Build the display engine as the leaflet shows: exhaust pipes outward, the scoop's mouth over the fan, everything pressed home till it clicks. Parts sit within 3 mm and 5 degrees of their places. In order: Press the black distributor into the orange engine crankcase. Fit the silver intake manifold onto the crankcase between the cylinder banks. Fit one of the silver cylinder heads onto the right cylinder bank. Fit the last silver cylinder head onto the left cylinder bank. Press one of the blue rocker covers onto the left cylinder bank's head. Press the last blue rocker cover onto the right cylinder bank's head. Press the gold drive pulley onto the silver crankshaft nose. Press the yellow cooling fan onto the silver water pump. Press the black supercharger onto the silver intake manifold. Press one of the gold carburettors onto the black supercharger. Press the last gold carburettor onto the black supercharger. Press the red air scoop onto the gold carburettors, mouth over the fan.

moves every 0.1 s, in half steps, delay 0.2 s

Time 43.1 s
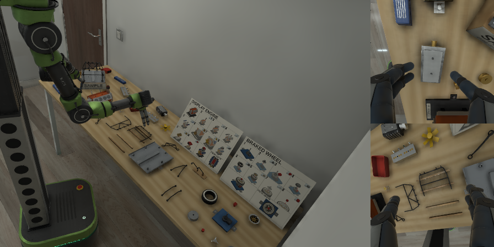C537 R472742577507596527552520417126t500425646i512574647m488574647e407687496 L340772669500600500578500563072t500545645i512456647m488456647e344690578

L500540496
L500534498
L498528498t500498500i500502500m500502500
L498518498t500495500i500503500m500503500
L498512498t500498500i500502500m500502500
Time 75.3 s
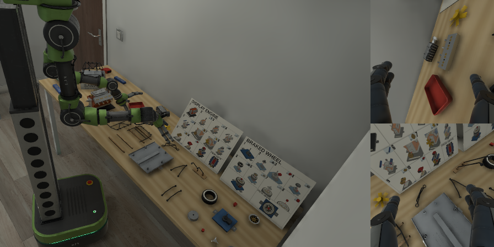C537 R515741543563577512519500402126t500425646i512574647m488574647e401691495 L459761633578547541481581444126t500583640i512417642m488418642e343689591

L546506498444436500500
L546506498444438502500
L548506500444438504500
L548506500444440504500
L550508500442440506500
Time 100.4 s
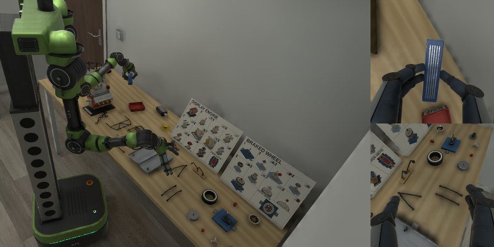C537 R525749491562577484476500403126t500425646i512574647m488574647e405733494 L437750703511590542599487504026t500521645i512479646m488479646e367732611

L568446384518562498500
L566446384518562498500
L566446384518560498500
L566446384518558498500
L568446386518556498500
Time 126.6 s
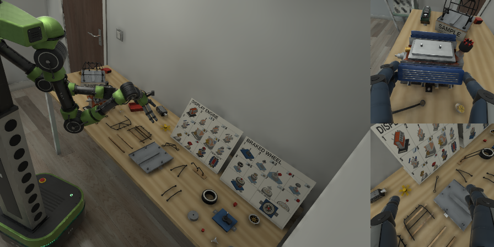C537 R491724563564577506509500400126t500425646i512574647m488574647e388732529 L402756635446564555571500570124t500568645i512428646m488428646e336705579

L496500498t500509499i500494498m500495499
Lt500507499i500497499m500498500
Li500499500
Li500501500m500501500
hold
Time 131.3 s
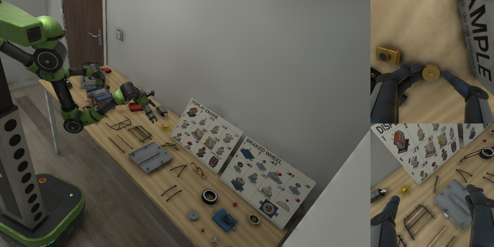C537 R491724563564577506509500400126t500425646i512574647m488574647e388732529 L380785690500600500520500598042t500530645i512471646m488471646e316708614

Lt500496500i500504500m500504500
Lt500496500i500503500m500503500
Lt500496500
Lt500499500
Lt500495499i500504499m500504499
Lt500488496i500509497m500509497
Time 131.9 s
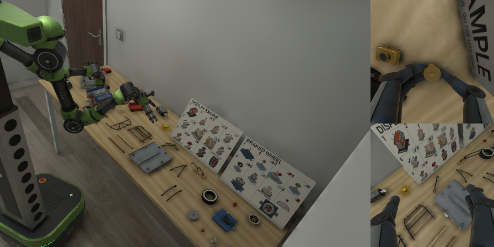C537 R491724563564577506509500400126t500425646i512574647m488574647e388732529 L380785690500600500520500598029t500525645i512478646m488479646e316708614

Lt500483494i500513496m500512496
L496500498
L496494498i500513496m500512496
L496488498
L498476498
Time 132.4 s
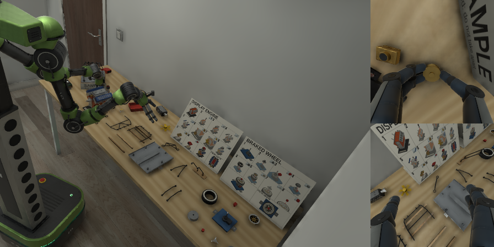C537 R491724563564577506509500400126t500425646i512574647m488574647e388732529 L380785690500600500520500598025t500522644i512480646m488480646e316708614

L498466498
L498458498
L496458498
L498464498
L498472500
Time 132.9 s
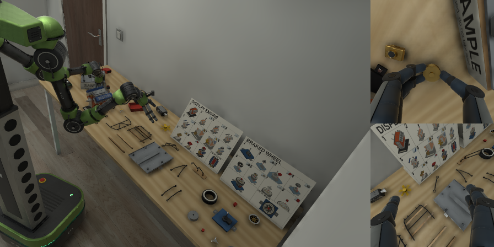C537 R491724563564577506509500400126t500425646i512574647m488574647e388732529 L380778689500600500520500598025t500522644i512480646m488480646e315710613

L498482500
hold
hold
hold
L498480498t500489496i500509497m500509497
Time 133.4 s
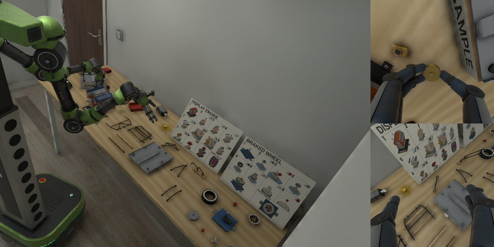C537 R491724563564577506509500400126t500425646i512574647m488574647e388732529 L380775690500600500520500598025t500522644i512480646m488480646e314710612

L498456498t500500501i500501500m500500501
L498422498t500494499i500506499m500505499
L496396498498500498500t500487496i500511497m500510497
L496378498490498486500t500483494i500513496m500513496
L492374498478492472500i500513496m500513496
L488382488462486456500
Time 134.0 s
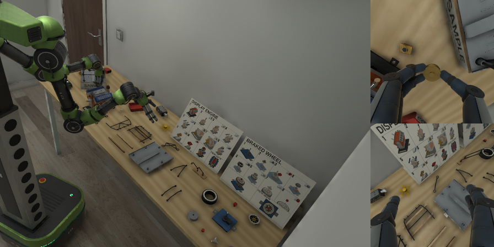C537 R491724563564577506509500400126t500425646i512574647m488574647e388732529 L380764689500600500520500598026t500523645i512480646m488480646e314711612

L484396474452482448500
L480416456444480444500
L476436440442478444500
L474456428440474446500
L474470422438472448500
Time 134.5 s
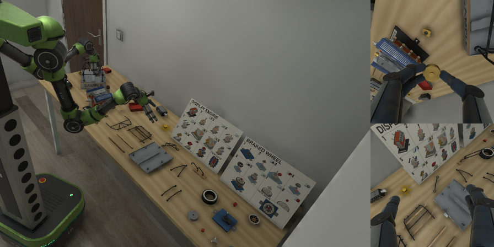C537 R491724563564577506509500400126t500425646i512574647m488574647e388732529 L379740685531592477513520597025t500522644i512480646m488481646e308711617

L476482420436472450500
L476492420434472452500
L476500420432470456500
L476504420430470460500
L478506420430468462500
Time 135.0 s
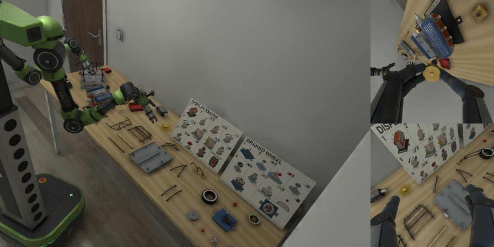C537 R491724563564577506509500400126t500425646i512574647m488574647e388732529 L375732666571551451510561579025t500522644i512480646m488481646e291723607

L478506422430468464500
L478506422428470466500
L480506422428470468500
L480510422428470472500
L482512420428470474500
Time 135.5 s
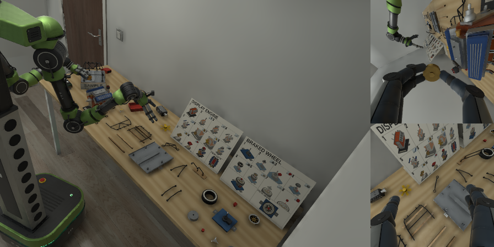C537 R491724563564577506509500400126t500425646i512574647m488574647e388732529 L371732651589508455515588545025t500522644i512480646m488481646e281730592

L482516422426470474500
L482522422426470476500
L482530426424472478500
L484538430424472480500
L486548438424472480500
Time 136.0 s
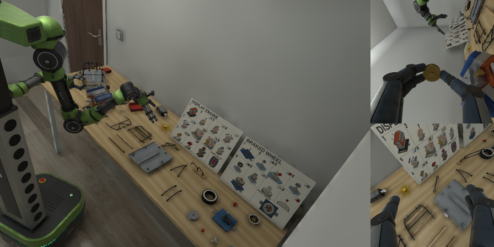C537 R491724563564577506509500400126t500425646i512574647m488574647e388732529 L368734635594471484529596498025t500522644i512480646m488481646e269733568

L488556444424474482500
L490564456424474482500
L492570466424474484500
L494576478424474484500
L498580486422476486500
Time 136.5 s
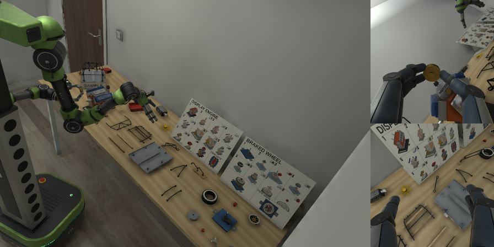C537 R491724563564577506509500400126t500425646i512574647m488574647e388732529 L365746622587460529549572451025t500522644i512480646m488481646e254730551

L500582494422476486500
L504584498422478486500
L508584504424478488500
L514582510426478488500
L520564518440482490500
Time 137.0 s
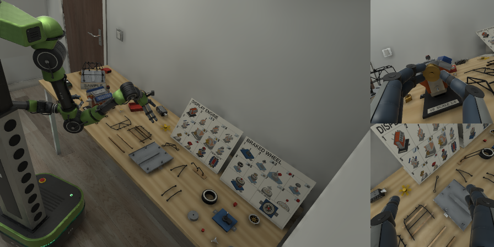C537 R491724563564577506509500400126t500425646i512574647m488574647e388732529 L365764621575479563566529431025t500522644i512480646m488481646e249730556

L524544522456488492500
L522522522476494496500
L518506516
L510500510
L504498506
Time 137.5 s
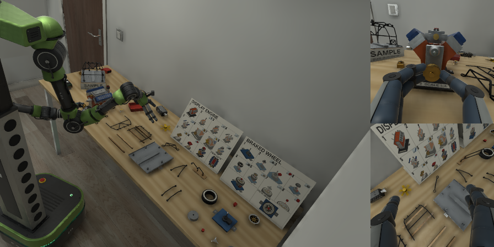C537 R491724563564577506509500400126t500425646i512574647m488574647e388732529 L370776625567500574574500433025t500522644i512480646m488481646e254732561

L500498502
hold
hold
hold
L502498502
L506498504500498500500
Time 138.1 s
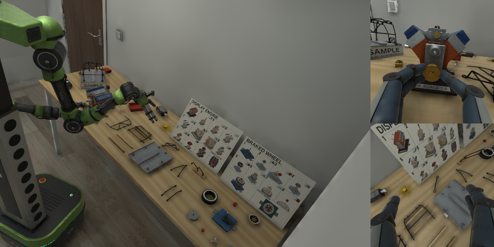C537 R491724563564577506509500400126t500425646i512574647m488574647e388732529 L371776626567501574574500433025t500522644i512480646m488481646e255732562

L508498504
L506498504
L504498504
L502498504
L504500506
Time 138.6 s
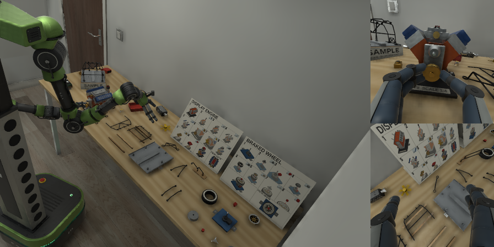C537 R491724563564577506509500400126t500425646i512574647m488574647e388732529 L373776627566501575575500434025t500522644i512480646m488481646e256732562

L506500508
L508498510
L508498508
L504498506
hold
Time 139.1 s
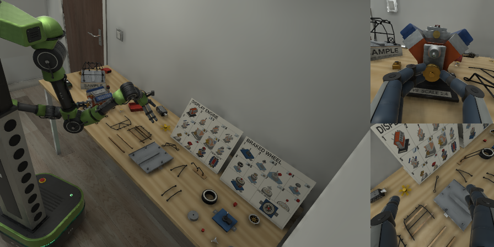C537 R491724563564577506509500400126t500425646i512574647m488574647e388732529 L374776629566501575575500434025t500522644i512480646m488481646e258732563

L502498504500500500500
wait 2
L506498506t500482493i500516494m500516494
L510498510t500477490i500520492m500520492
L512498514t500476490i500521492m500521492
L516498516t500476490m500521492
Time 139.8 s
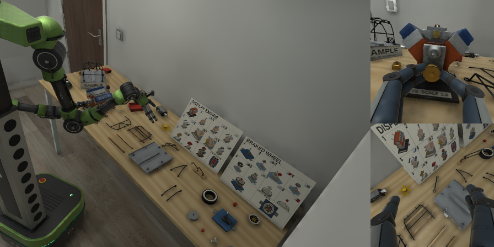C537 R491724563564577506509500400126t500425646i512574647m488574647e388732529 L374776629566501575575500434024t500521644i512480646m488481646e259733563

L518498518
L518498520t500476489m500520492
hold
hold
hold
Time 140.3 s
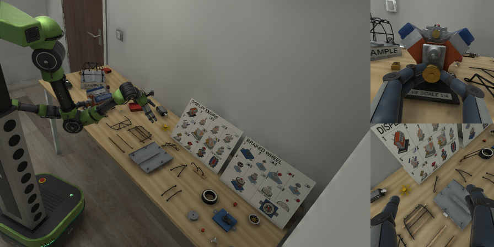C537 R490723562564576506509501400126t500425646i512574647m488574647e388732529 L375776630566501575575500434023t500521644i512480645m488481646e260733564

L506498508
L498498500
L494498496
L492498494
hold
hold
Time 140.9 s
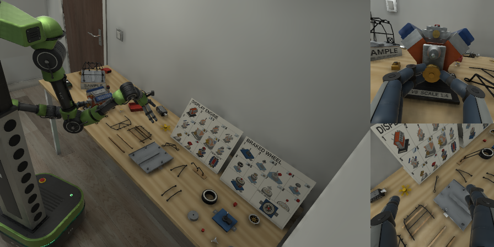C537 R491724563564577506509500400126t500425646i512574647m488574647e388732529 L375776630566501575575500434023t500521643i512480646m488481645e259733564

hold
L498498498t500479492i500518494m500518494
L498498500t500485495i500513496m500513496
L498498500t500495499i500505499m500505499
Lt500501500i500499500m500499500
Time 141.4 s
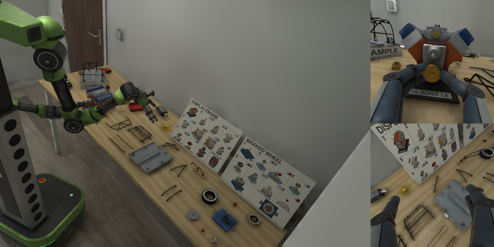C537 R491724563564577506509500400126t500425646i512574647m488574647e388732529 L375776629566501575575500434024t500522644i512480646m488481646e259733563

Lt500502500i500498500m500498500
Lt500502500i500497500m500497500
Lt500503500i500496500m500496500
Lt500507500i500492500m500492500
Lt500507501
Lt500504501
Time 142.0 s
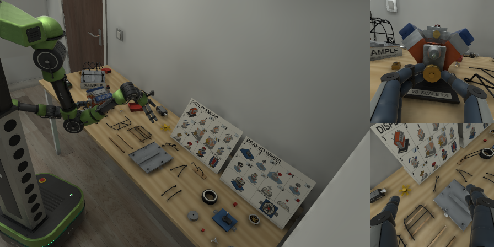C537 R491724563564577506509500400126t500425646i512574647m488574647e388732529 L375776630566501575575500434035t500527644i512475646m488476646e259733563

hold
Lm500499500
L494498496
L490498490
L482494482
L478486478t500497500i500503500m500503500
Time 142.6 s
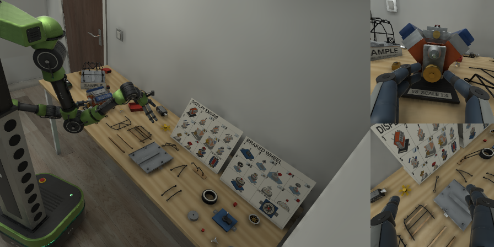C537 R491724563564577506509500400126t500425646i512574647m488574647e388732529 L374776629566501575575500434044t500531645i512470646m488471646e258732563

L476456476t500494499i500505499m500504499
L480420480t500498500i500503500m500502500
L490390490t500493498i500506499m500506499
L498376500t500485495i500512497m500512497
L506370508t500497500i500502500m500502500
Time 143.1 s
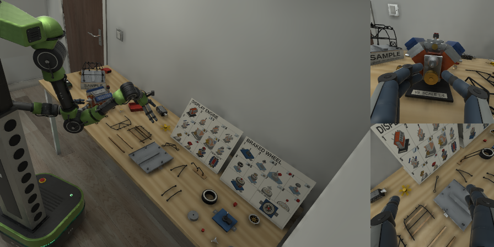C537 R491724563564577506509500400126t500425646i512574647m488574647e388732529 L370765625566501575575500434036t500527645i512474646m488474646e249731559

L510370512t500506502i500496501m500496501
L512374514m500493502
L512384514
L510402512
L506424510
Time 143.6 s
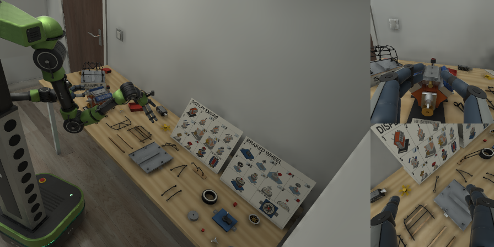C537 R491724563564577506509500400126t500425646i512574647m488574647e388732529 L373737627566501575575500434036t500527645i512475646m488474646e247730557

L504450506
L502470502
hold
hold
L498498498
